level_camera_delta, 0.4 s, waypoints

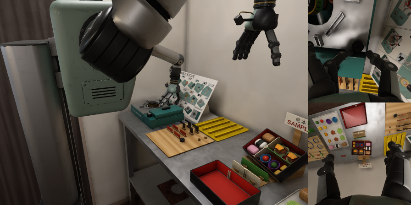R 333 97 669, 0 100 0, -34 0 94, 126, tips 0 -75 145, 23 74 147, 0 74 147, -23 74 147. L 116 492 1297, -7 100 -5, 88 8 46, 31, tips 0 25 144, 23 -102 129, 0 -24 146, -23 -102 130. Base. Camera 1432, -1 34 94, 100 3 0

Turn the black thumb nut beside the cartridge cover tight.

R501501501500500500500i500500500m500500500r500500500 L493499535501501498501t500500501i500500500m500500500r500500500 B500501501
